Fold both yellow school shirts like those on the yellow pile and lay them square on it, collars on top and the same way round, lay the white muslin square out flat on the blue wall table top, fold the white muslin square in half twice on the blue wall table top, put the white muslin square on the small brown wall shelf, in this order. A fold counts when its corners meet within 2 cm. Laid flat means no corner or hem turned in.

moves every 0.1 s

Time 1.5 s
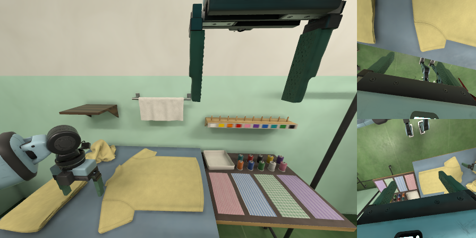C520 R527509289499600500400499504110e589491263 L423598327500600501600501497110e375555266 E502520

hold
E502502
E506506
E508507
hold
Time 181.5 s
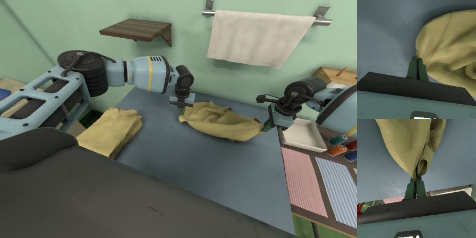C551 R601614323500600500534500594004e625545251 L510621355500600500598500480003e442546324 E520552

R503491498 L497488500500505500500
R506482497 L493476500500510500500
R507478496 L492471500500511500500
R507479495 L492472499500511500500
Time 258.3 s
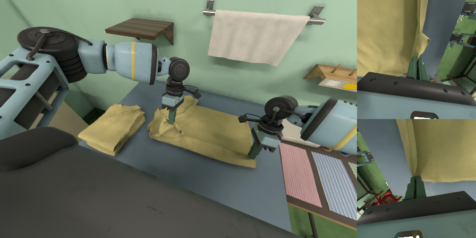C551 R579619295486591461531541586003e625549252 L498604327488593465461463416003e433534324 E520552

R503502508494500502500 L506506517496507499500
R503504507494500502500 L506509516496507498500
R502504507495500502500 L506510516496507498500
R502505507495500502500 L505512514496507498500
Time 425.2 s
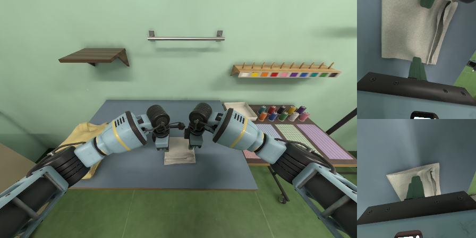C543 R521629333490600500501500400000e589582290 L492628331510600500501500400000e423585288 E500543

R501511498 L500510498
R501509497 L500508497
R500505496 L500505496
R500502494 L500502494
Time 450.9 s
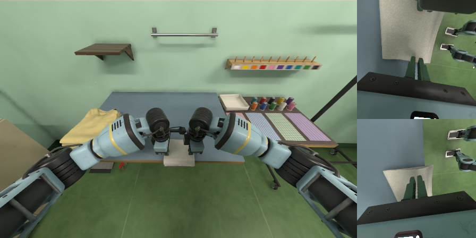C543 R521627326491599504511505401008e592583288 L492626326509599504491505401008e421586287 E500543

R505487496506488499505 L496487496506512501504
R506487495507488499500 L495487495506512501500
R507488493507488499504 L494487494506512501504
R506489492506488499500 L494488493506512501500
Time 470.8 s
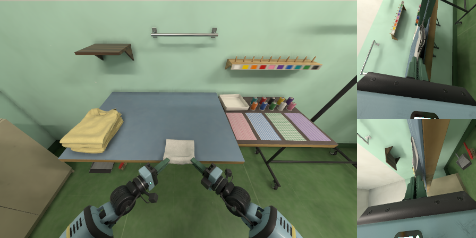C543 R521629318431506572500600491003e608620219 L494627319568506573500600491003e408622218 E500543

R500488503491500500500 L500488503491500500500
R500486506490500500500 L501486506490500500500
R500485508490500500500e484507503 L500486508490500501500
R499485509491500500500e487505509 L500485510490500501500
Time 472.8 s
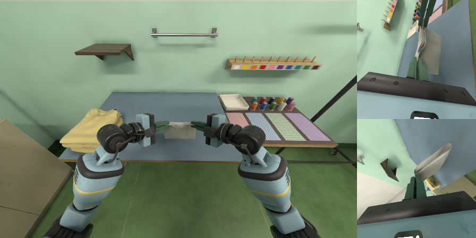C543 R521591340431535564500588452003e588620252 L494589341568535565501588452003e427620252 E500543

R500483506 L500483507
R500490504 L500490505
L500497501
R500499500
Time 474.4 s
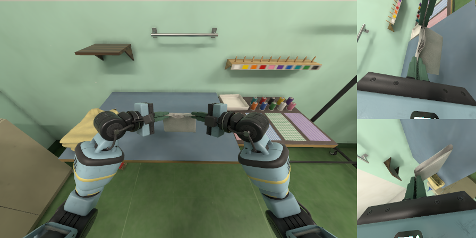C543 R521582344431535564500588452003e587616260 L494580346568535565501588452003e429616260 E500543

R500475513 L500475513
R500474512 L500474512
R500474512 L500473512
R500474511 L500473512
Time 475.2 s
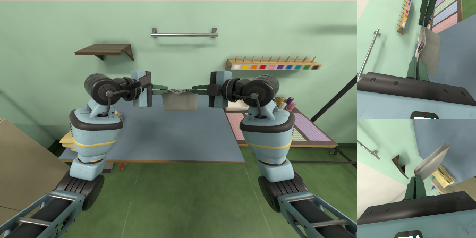C543 R520558354432535564500588452003e583601279 L494556355568535564501588452003e432601279 E500543

R500472509 L499472510
R500471509 L499472509
R500472509 L500472509
R500471508 L500471509
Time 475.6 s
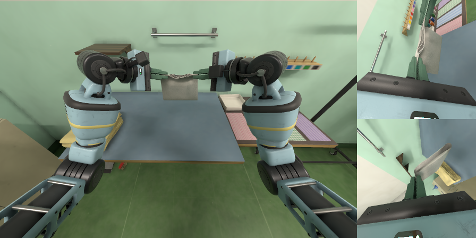C543 R520546358432535564500588452003e582591286 L494544360568535564501588452003e434591287 E500543

R500471508 L500470509
R500470508 L500470508
R500470508 L500470508
R500469507 L500470508
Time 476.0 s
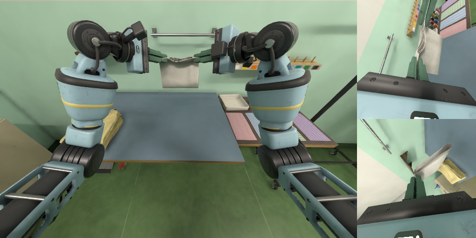C543 R520532362432535564500588452003e580580293 L494530363568535564501588452003e435580293 E500543

R500469507 L499469508
R500469507 L499469507
R500469506 L500468507
R500468506 L500468507
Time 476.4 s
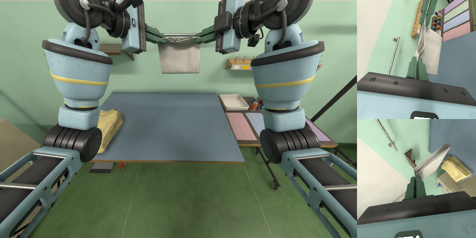C543 R520519365431535564500588452003e578568298 L494517366568535564501588452003e437567297 E500543

R500468506 L500468506
R500468506 L500468506
R500470505 L500470506
R500481503 L500481503
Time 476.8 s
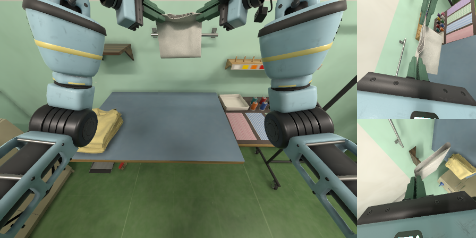C543 R520505367431535564500588452003e576555300 L494503369568535564500588452003e438554300 E500543

hold
R500500500
hold
hold
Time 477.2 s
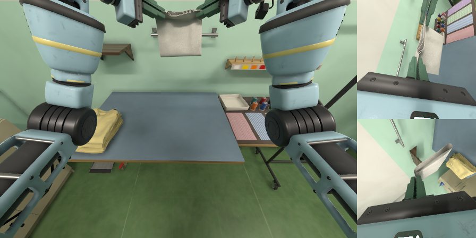C543 R520505367432535564500588452003e576553300 L494503369568535564501588452003e438552300 E500543

hold
hold
hold
hold
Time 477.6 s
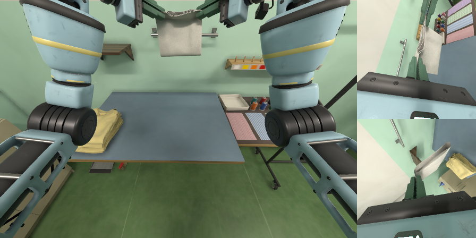C543 R520505367432535564500588452003e576553300 L494503369568535564501588452003e438552300 E500543

B501502500
B503504500
B505507500
B507510500
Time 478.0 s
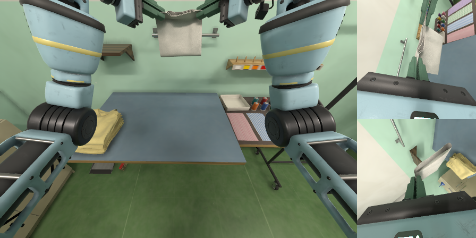C543 R520505367432535564500588452003e576553300 L494503369568535564501588452003e439552300 E500543

L499500501 B509513500
B510516500
B512519500
B514521500
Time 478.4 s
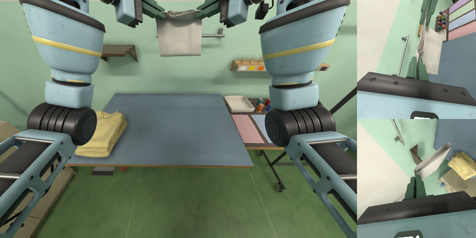C543 R520505367432535564500588452003e577553300 L494503369568535564501588452003e439552300 E500543

B516524500
B517526500
B518528500
L499500500 B520530501
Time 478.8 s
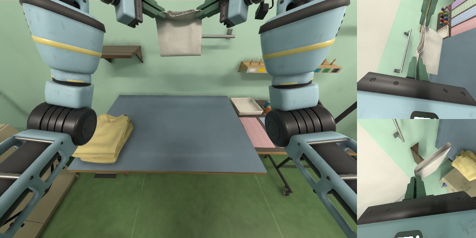C543 R520505367432535564500588452003e578553299 L494503369568535564501588452003e440552299 E500543

B521532501
B522533500
B523535500
B524536500
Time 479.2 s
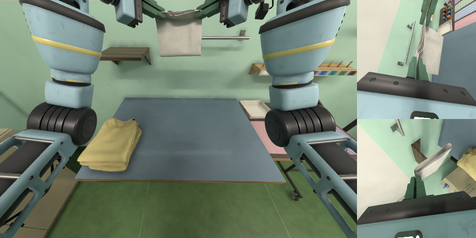C543 R520505367432535564500588452003e578553299 L494503369568535564501588452003e440552299 E500543

B525537500
B525538500
B525539500
R500500500 B526540500
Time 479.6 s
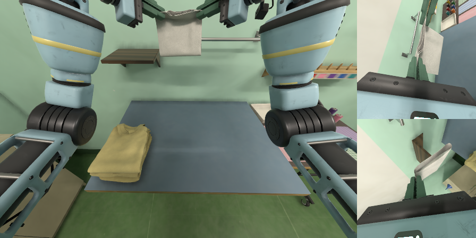C543 R520505367432535564500588452003e578553299 L494503369568535564501588452003e441552299 E500543

B526540501
B526539501
B526538500
B525538500
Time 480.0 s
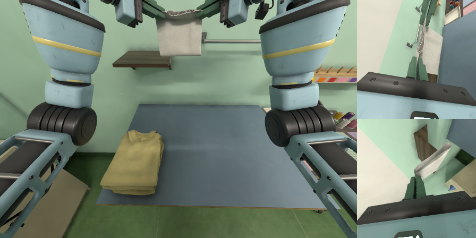C543 R520505367432535564500588452003e578553299 L494503369568535564501588452003e441552299 E500543

B524538500
B524537500
B524535500
B523534500
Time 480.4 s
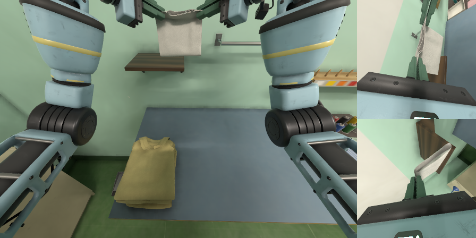C543 R520505367432535564500588452003e578553299 L494503369568535564501588452003e441552299 E500543

R501500500500499500500 B521532500
B520531500
B519529501
B517526500
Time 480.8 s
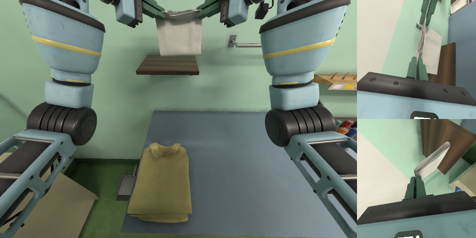C543 R520505367431535563500588452003e578553299 L494503369568535564501588452003e440552299 E500543

B516524500
B514522500
B513519500
B511516500
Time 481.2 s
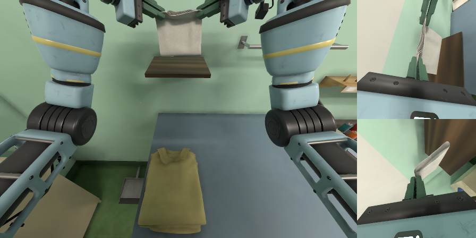C543 R520505367431535563500588452003e577553300 L494503369568534564501588452003e440552299 E500543

B509514500
B507511500
B505508500
B503505500
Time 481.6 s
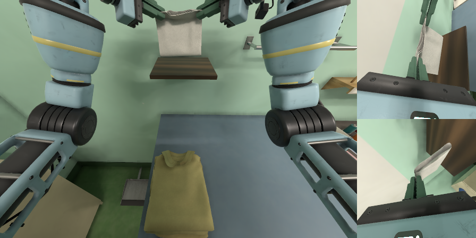C543 R520505367431535563500588452003e577553300 L494503369568535564501588452003e439552300 E500543

hold
hold
hold
hold
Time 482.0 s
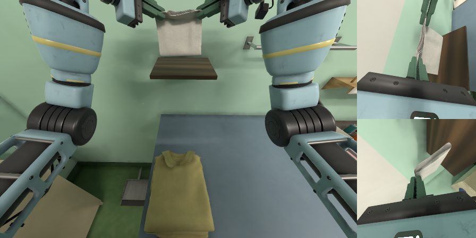C543 R520505367431535563500588452003e576553301 L494503369568535564501588452003e438552300 E500543

hold
hold
hold
hold
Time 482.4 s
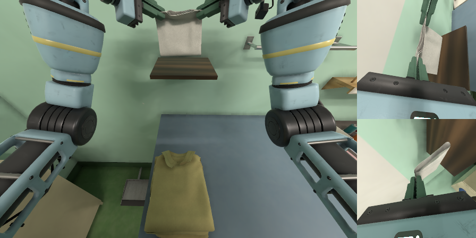C543 R520505367431535563500588452003e576553300 L494503369568535564501588452003e438552300 E500543

hold
R501501508 L501501508
R503502516 L502501516
R503502519 L503502518
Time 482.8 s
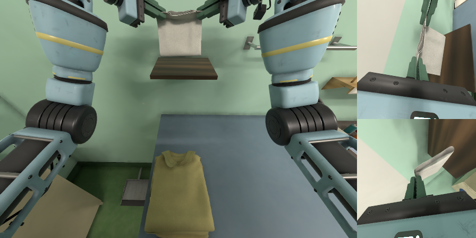C543 R521505372431535563500588452003e576552301 L494503373568535564500588452003e439551300 E500543

R503502518 L503502517
R502503516 L503501516
R502502515 L502502516
R502502515500501500500 L502503515
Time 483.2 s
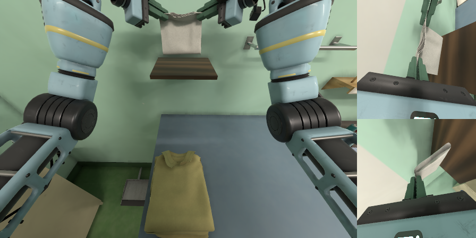C543 R522506379431535563500588452003e575549301 L495504380568535564500588452003e441547301 E500543

R502503515 L501503514
R502504513 L501503513
R502503512 L501503512
R501503511 L502503511
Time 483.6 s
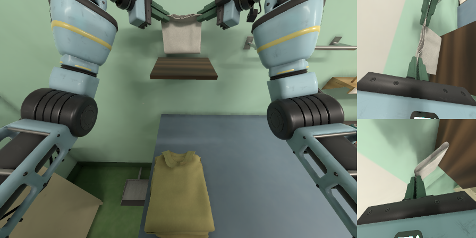C543 R523508385431535564500588452003e574547301 L496505386568535564500588452003e442544300 E500543

R501504511 L501503511
R501505511 L501504512
R501505511 L501505511
R501504511 L501505510
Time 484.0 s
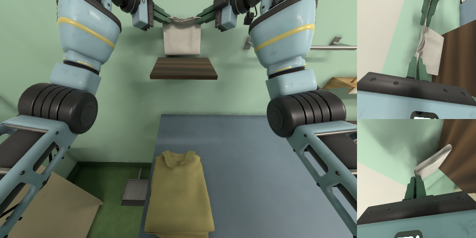C543 R523510390431535564500588452003e573545301 L496507391568535564500588452003e444541300 E500543

R501505510 L500505510
R501505509 L500505509
R501506507 L501506507
R500505505 L501505505
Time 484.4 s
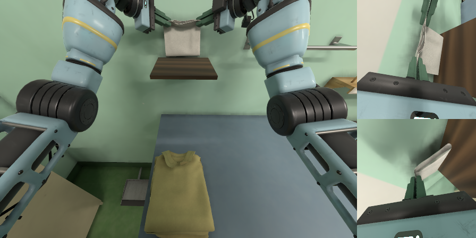C543 R524512393431535564500588452003e573543301 L497510394568535564500588452003e445539300 E500543

R500506503 L500505503
R500505501 L500505500
R500506499 L500506499
R500505498 L500506498
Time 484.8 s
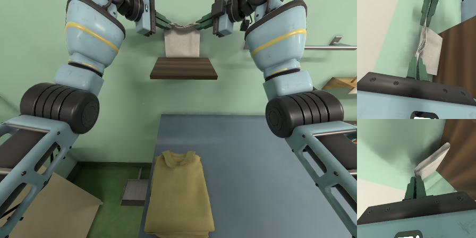C543 R524515393431535564500588452003e573545301 L497512395568535565500588452003e445541300 E500543

R501505497 L500507497
R501506496 L500506496
R500506496 L500506495
R499505495 L500505495
